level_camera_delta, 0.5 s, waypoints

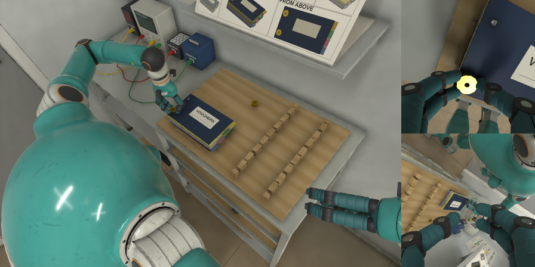R 128 423 147, -64 60 48, -74 -66 -16, 19, tips 0 -19 145, 12 18 146, -12 18 147. L -219 709 629, 1 100 0, 91 -1 -41, 17, tips 0 18 146, 12 -16 145, -12 -15 146. Base. Camera 786, -13 81 58, 99 16 0

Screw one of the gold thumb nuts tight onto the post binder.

R500500500500500500501t500499500i500500500m500500500 L499500501501628501485t500490497i500505498m500505499 B500500500
